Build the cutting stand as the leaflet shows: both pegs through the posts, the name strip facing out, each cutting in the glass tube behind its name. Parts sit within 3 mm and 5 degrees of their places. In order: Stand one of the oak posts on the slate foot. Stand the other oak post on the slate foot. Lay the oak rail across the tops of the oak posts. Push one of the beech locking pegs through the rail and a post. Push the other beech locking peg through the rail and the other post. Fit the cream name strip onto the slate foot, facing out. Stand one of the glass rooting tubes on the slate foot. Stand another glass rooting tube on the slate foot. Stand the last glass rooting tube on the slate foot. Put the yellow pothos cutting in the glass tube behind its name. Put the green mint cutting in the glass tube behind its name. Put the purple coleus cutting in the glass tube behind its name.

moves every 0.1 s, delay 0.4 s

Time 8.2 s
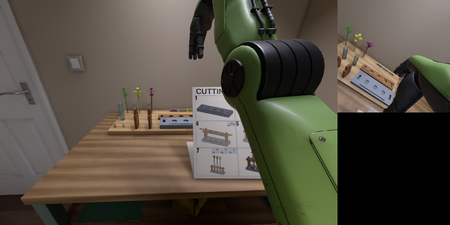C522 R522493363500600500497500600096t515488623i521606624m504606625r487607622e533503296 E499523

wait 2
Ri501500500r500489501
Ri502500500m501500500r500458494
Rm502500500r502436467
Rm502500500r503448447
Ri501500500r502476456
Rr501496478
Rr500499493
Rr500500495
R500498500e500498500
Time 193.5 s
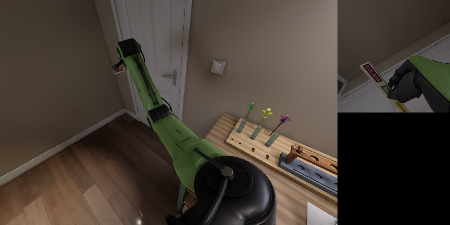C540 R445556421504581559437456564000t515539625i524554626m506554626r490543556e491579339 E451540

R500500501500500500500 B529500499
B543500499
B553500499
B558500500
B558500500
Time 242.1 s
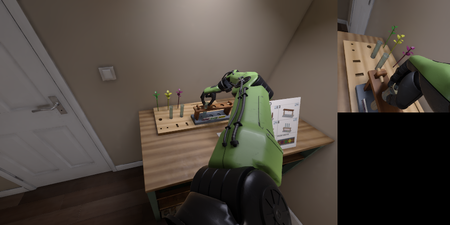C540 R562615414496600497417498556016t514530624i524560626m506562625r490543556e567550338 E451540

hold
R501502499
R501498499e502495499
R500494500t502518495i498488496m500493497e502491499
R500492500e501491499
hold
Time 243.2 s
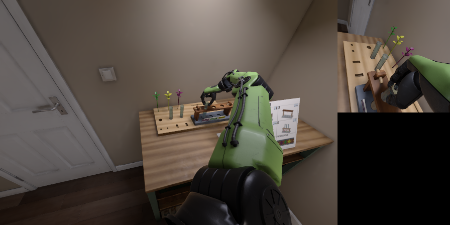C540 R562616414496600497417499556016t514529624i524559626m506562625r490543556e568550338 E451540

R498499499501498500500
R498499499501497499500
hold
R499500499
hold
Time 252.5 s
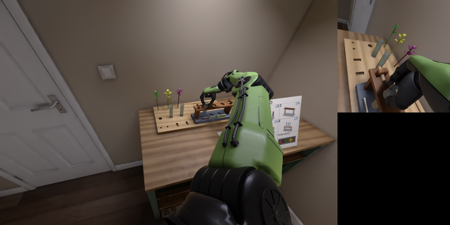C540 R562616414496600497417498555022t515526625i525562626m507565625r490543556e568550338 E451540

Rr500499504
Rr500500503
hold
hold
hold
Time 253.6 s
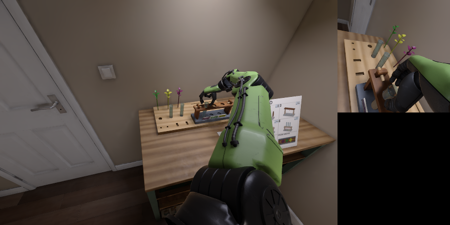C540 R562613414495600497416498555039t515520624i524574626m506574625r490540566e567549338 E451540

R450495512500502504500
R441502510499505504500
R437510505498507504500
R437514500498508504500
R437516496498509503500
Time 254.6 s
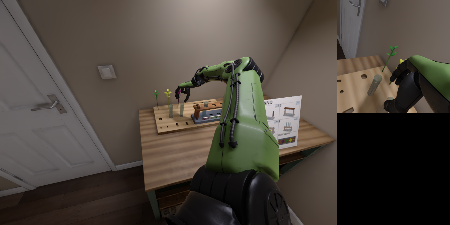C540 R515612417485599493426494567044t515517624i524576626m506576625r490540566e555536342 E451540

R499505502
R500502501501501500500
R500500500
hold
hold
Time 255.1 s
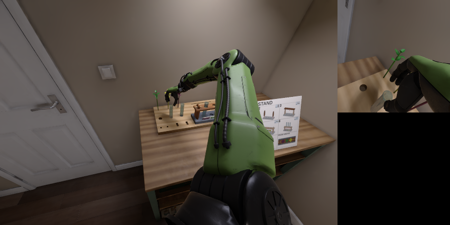C540 R504617418490599499432493573044t515517624i524576626m506576625r490540566e549533344 E451540

hold
R500504500501501499500
R500509500501501498500
R500512499501502497500
R500513499502502496500
R499513499502502496500
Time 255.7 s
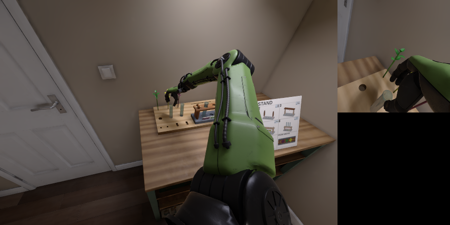C540 R504618418490600500433493574044t515517624i524576626m506576625r490540566e549534344 E451540

R499512499501503497500
R499507500501502498500
hold
hold
Rt500505500i500495500m500496500
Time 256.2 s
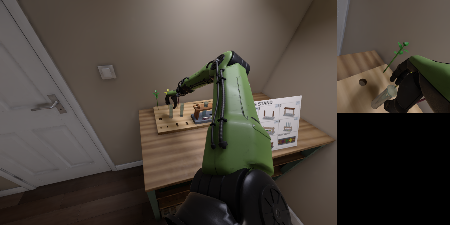C540 R505624418496600503436495576044t515517624i524576626m506576625r490540566e546534345 E451540

Rt500506500i500494500m500495500
Ri500494500
Rt500505500i500494500m500495500
Rt500504500i500494500m500495500
Rt500504500i500493500m500495500
Rt500504500i500493500m500495500
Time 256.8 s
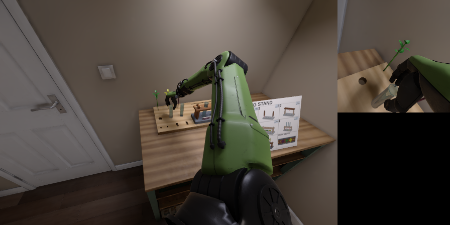C540 R505625418497600503436495577035t515522624i524571626m506572625r490540566e545535345 E451540

Rt500504500i500493500m500495500
Rt500502500i500497499m500495500
Rt500500499i499499499m500495500
Rm500495500
Rt500503500i499498500m500500499
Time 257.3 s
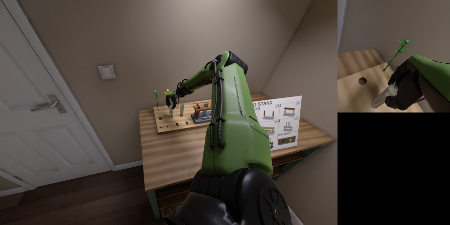C540 R505625418497600503436495577022t515527625i524562626m506565625r490540566e545535345 E451540

Rt501511498i500495499m500499499r500500499
Rt501516497i499492498m500497498r500500497
Rm500495498
Rm500494498r500500497
Rt502512497i499492497r500500497
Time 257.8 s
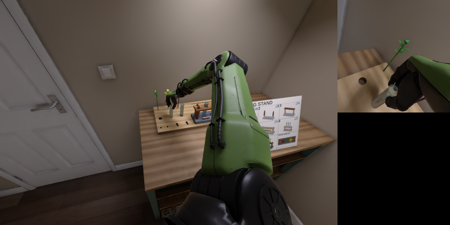C540 R505625418497600503436495577020t515526625i523561626m506561625r490540566e545535345 E451540

hold
Rt503513497r500500497
hold
Ri498492498m499494498r500501497
R500498499t503514496m499494497
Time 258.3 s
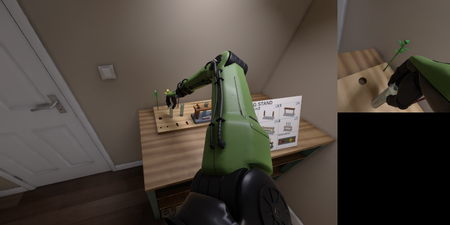C540 R505625418497600503436495577017t514529624i524560626m507561625r490540561e545535345 E451540

R500492500t503515496r500501498e500492500
R500484500t502515496i498491497r500501498e500485500
R500477499r500501499e501479500
R500472499e502476499
R500471499e502476499
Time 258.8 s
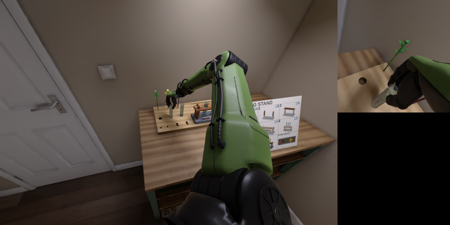C540 R505625418497600503436495577017t515528624i524561626m506561625r490541557e545534345 E451540

R500473499e501477500
R500475499e501477500
R500476498e500477500
R500477498e500478500
R500482498e498479501
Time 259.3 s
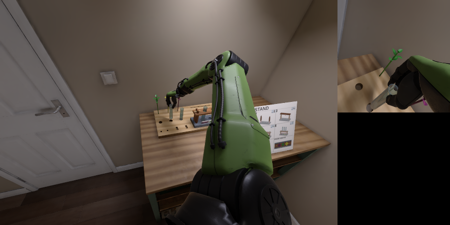C540 R505624418496600503436495576017t514529624i524560626m506560625r490542556e546533345 E451540

R500491499
hold
hold
R500499501
hold
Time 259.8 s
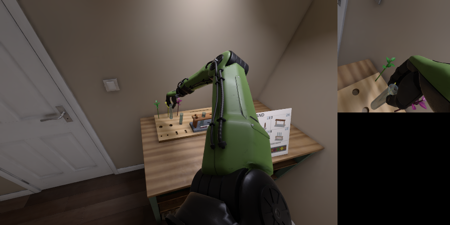C540 R505625418497600504436495577017t514529624i524560626m506560625r490542556e545534345 E451540

hold
R502495502501500501500
R507489507502500502500
R516483513503499503500
R527478517503499503500
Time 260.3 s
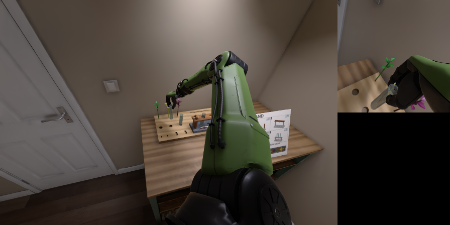C540 R505625418497600503436495577017t514529624i524560626m506560625r490542556e545535345 E451540

R541477518502499504500
R554478516501499504500
R562482511500500504500t502516496i498490497m500495499r500501499
R565485506499500502500t502517495i498489496m500494498
R565489501t503518495
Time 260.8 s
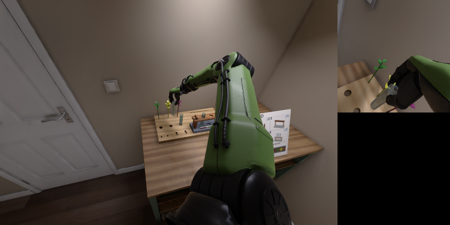C540 R516616425491599508435489575017t514529624i524560626m506560625r490542556e554536343 E451540

R564492496499500498500m500493497
R563496490498500497500
R562499485498499496500
R554504481497499495500
R544508480496499495500
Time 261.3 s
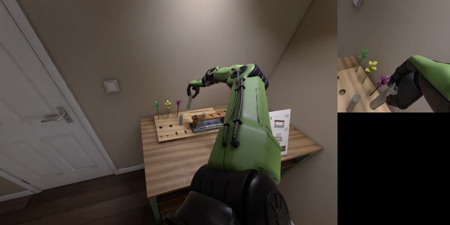C540 R546609428488599507435487575017t514529624i524560626m506561625r490543555e564545339 E451540

R529511484496499496500
R516512489497500497500
R506509494
hold
hold
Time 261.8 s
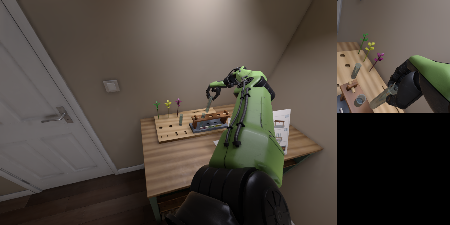C540 R574611419494600502434494575017t514529624i524560626m506561625r490543555e570552337 E451540

hold
R499501500501499500500
R499502500502498499500
R500504500
R500506500501501500500
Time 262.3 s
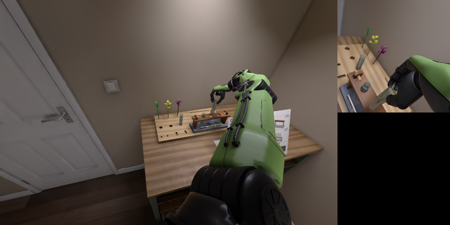C540 R577614417496600500434497575017t514529624i524560626m506561625r490543555e571553336 E451540

R500507499
R500506500500502500500
R499504500
hold
hold
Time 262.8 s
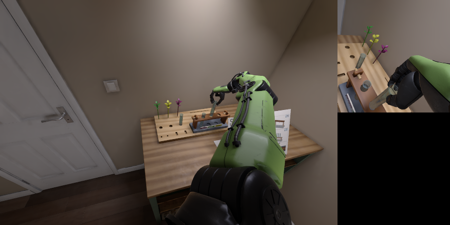C540 R577617417496600502433496574017t514529624i524560626m506561625r490543555e572553336 E451540

hold
R500496499500499500500
R500492499
R500492500501498500500
R500495499
R500500499500500500500
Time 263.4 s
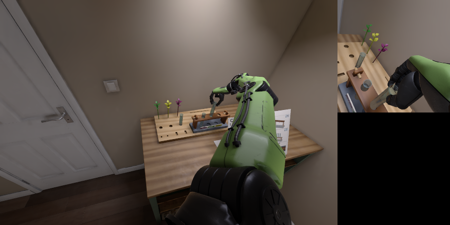C540 R577618417497600502434496575017t514529624i524560626m506561625r490543555e572553335 E451540

R500506499500502500500
R500512500500503500500
R500516500500504500500
R500521500500507500500
R500526500500509500500
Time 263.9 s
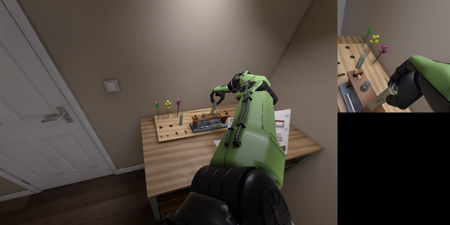C540 R577616417496600502433496574017t514529624i524560626m506561625r490543555e572553336 E451540

R500527500500510500500t505518494
R500525500500511500500
R500522500501511500500
R500518500501511500500
R500512500500509500500t502517495
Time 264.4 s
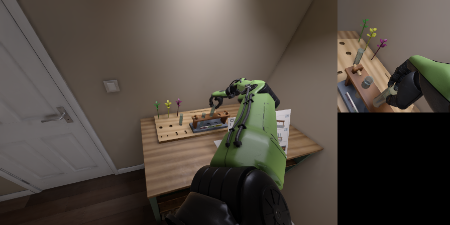C540 R577627417497600502442496581017t514529624i524560626m506561625r490543555e574556334 E451540

R500508500500506500500
R500506500500504500500
R500504500500503500500
R500502500
hold
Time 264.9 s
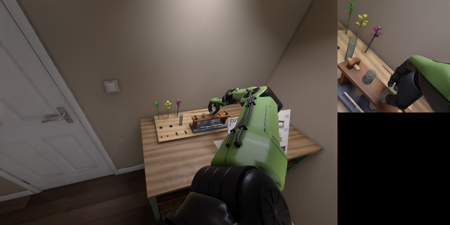C540 R578637417497600503458496591016t516529624i524561626m506560625r490543555e575557333 E451540

R500500500
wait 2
R500501501
R500502501500501500500
R500502500500502500500
R499502500500503500500
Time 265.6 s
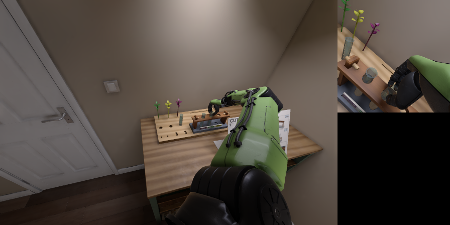C540 R578639417497600504461496592017t515529624i524561626m506561625r490543555e576557333 E451540

R499503499
R500503499500502500500
hold
hold
hold
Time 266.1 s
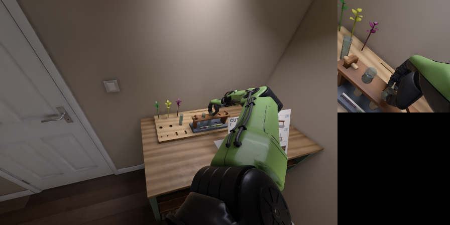C540 R577640417497600504464496593017t515529624i524561626m506561625r490543555e575557333 E451540

Rt501509498i499494498m500497499
Rt500499500i500499500m500499500
Rt500499500i500502500m500502500
Rt500498500i500503500m500503500
Rt500497500i500504500m500504500
Rt500493500i500511500m500509500r500499503
Rt500492500i499511500m500510500r500499505
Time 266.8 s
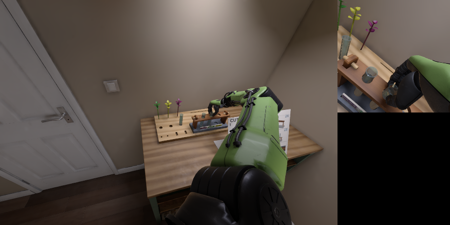C540 R578640417497600504465496594019t515527625i525561626m506561625r490543555e576557333 E451540

Rt500495500r500499506
Rm500504500r500499505
Rr500499505
Rt500501500r500499504
Rr500499503
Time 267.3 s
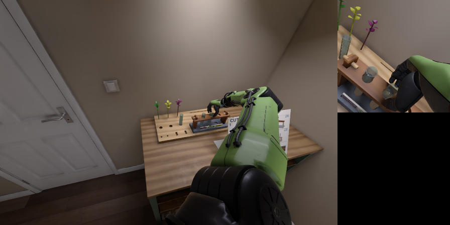C540 R578640417497600504465496594038t515519624i524573626m506572625r490542560e576557333 E451540

Ri500499500
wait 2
R500495501499499501500
R500490501498498502500
R500485501497498502500
R500483501497498502500t500497500i500503500m500503500
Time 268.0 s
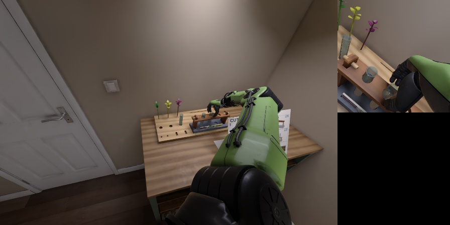C540 R578640417497600504465496594039t515520624i524574626m506574625r490540566e576557333 E451540

R499481505499498503500
R498480509503499504500
R498483518512502504500
R499489525519506503500
R499495529523511503500
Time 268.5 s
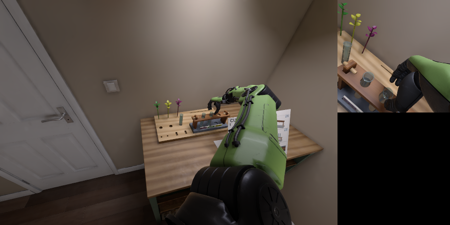C540 R578633418493600500462497592042t515518624i524576626m506576625r490540566e574556334 E451540

R498500529523515503500
R494504526521517502500
R490506522517519502500
R485507517513520503500
R480508514510520503500
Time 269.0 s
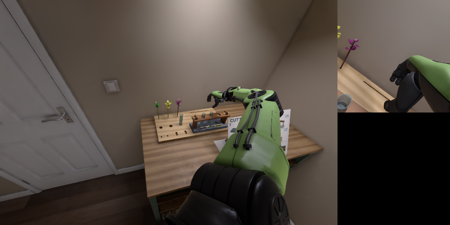C540 R577627433490594532476466591044t515517624i524576626m506577625r490540566e578562330 E451540

R476509510506521503500
R473508506502521504500
R470507502499520504500
R468505499496519504500
R465504494493518504500
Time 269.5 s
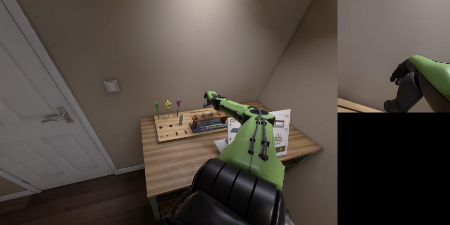C540 R569631442502584554510446584044t515517624i524576626m506577625r490540566e576579327 E451540

R462502490490517505500
R460501485488516505500
R458500480485515505500
R457501475482514506500
R457503473481512506500
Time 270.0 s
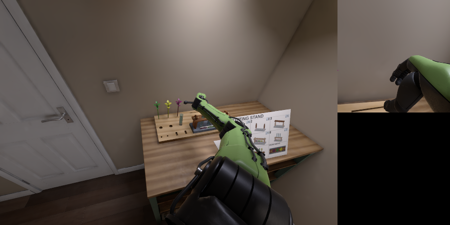C540 R552634440512589543542456579044t515517624i524576626m506577625r490540566e561594330 E451540

R463508474483509505500
R471512478486506505500
R482514486491504504500
R490513493
R496509497498501501500
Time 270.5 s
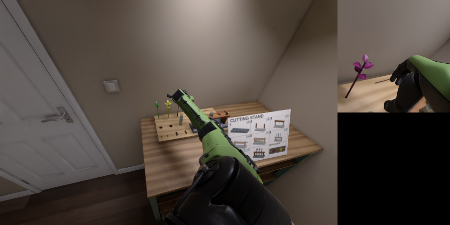C540 R530636427509599512563485576044t515517624i524576626m506577625r490540566e542599334 E451540

hold
R500500500500500500500
hold
hold
R501504501
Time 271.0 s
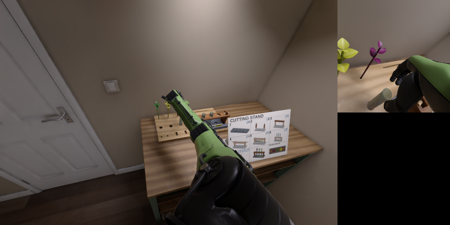C540 R524641422506600503567494574044t515517624i524576626m506577625r490540566e536600335 E451540

R501509501501500501500
R501512501
R500513500500500501500
R500513499
R499511500
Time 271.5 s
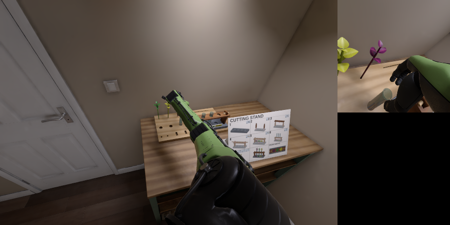C540 R524643423505600504567494574044t515517624i524576626m506577625r490540566e537601334 E451540

R500506500
R500501500500500500500
hold
Rt500505500i500495500m500496500
Rt500506500i500494500m500495500
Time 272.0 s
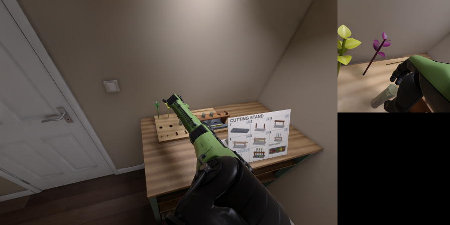C540 R524649423504600503567495574044t515517624i524576626m506577625r490540566e536602333 E451540

Ri500494500
Rt500505500i500493500m500495500
R500500500t500504500i500493500m500495500
Rt500504500i500493500m500495500
Rt500505500i500493500m500495500
Rt500505500i500493500m500495500
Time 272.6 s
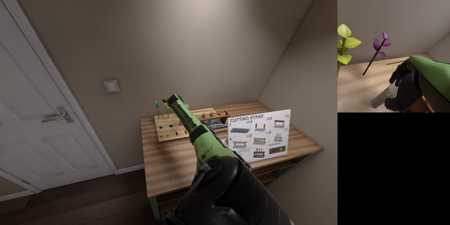C540 R524648423504600503567495574032t515523624i524569626m506571625r490540566e536602334 E451540

Rt500500499i500497499m500495500
Ri500499499m500495500
Rt501500500m500495500
Rt501500500m500495500
Rt500504499i499497499m500499499
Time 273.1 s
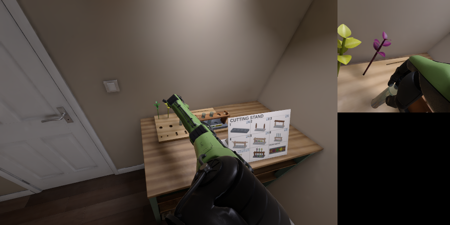C540 R524648423504600504567495574020t514527625i524561626m506563625r490540566e536602334 E451540

Rt500511497i499495498m500498498r500500498
Rt501517496i499492498m500496497r500500497
Rt501513497i499494498
Rt501511497r500500497
Rt501510498r500500497
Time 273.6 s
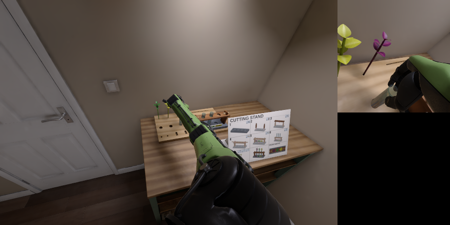C540 R524648423504600503567495574019t515526624i524560625m506560625r490540565e536602334 E451540

hold
Rr500500497
hold
R499498500
R499493500500501500500r500501498
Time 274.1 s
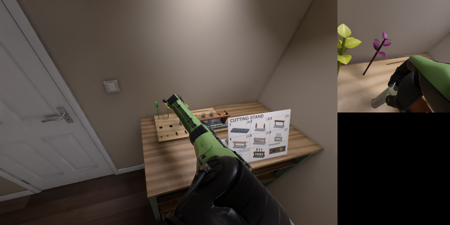C540 R524649423504600503567495574018t515527624i524560625m507560625r490540560e536602334 E451540

R500487500500502500500
R500484500500503500500
R500485499r500501499
R500490499500501500500
hold
Rt500511497r500501499
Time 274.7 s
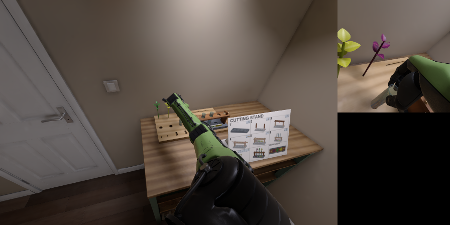C540 R524644423504600503569495573018t515527624i524560625m507560625r490541557e536601334 E451540

hold
hold
hold
R504494502501501500500
R508486506501501499500
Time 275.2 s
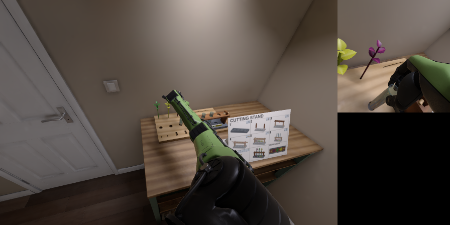C540 R524642423504600503569495572018t515528624i524560625m507560625r490543556e536600335 E451540

R514476510501501498500
R519469513501502498500
R526460514501503498500
R531453514502503498500
R535451512502504498500
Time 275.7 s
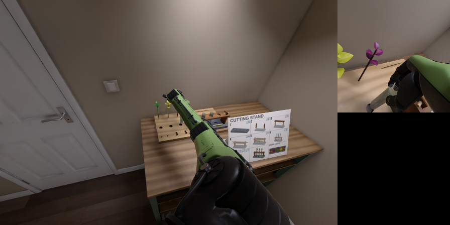C540 R527638424505600504570494571017t514528624i524560625m507560625r490543556e537597336 E451540

R537450509501504498500
R539451506501504498500
R541452503501504499500
R542454500500505500500
R543454496500505501500
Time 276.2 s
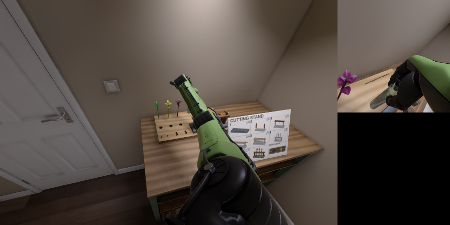C540 R542615432509599506574489567017t514528624i524560625m507560625r490543556e541584342 E451540

R545456492500505501500
R546459489500505501500
R546462485499505502500
R546465483499505503500
R540471483499505503500
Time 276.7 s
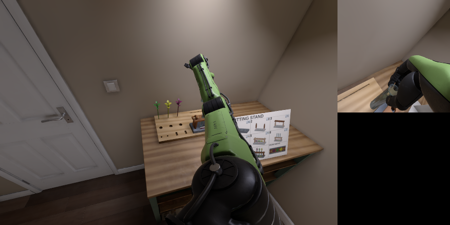C540 R564590432509599506579489560017t514528624i524560625m507560625r490543556e549569344 E451540

R533478483499504502500
R524485487499503502500
R515491491
R507496496t502511497i499495499m499496499
R502498499
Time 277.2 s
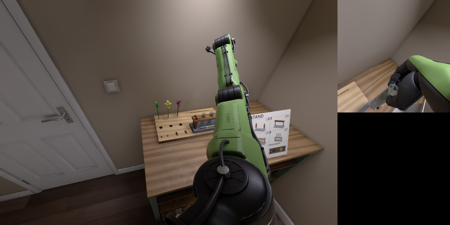C540 R587573424505600504585494553017t514528624i524560625m507560625r490543556e559558343 E451540

hold
hold
R499501499
R499505499e500506500
R499511499t500510497i499493497e500512500
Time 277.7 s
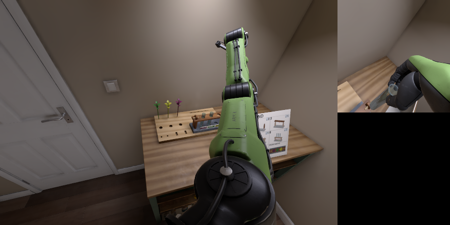C540 R593569421503600503586496551017t515528624i524561626m506561625r490543556e561556342 E451540

R500517500e500518500
R500522500e500520500
R500527499e499523500
R499527499e499524500
R499525499e500523500
